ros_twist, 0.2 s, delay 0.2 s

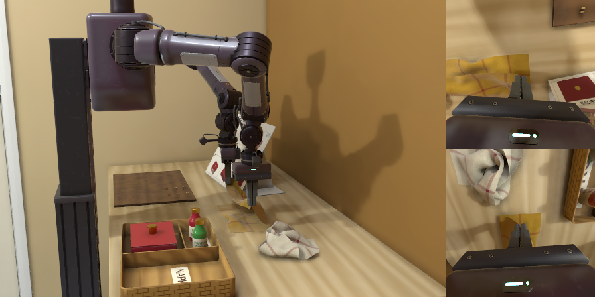R 414 -122 98, 0 0 -100, -100 2 0, 2. L 399 135 101, 0 0 -100, 20 98 0, 2. Base. Camera 5 -1583 573, 21 96 -20, 98 -22 -1

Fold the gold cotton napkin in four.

right_twist: {linear: {x: -0.061, y: 0.001, z: -0.041}, angular: {x: 0.00, y: 0.00, z: -0.05}}
right_gripper: {position: 0.003}
left_twist: {linear: {x: -0.061, y: 0.003, z: -0.044}, angular: {x: 0.00, y: 0.00, z: 0.00}}
left_gripper: {position: 0.003}
cmd_vel: {linear: {x: 0.000, y: 0.000}, angular: {z: 0.00}}
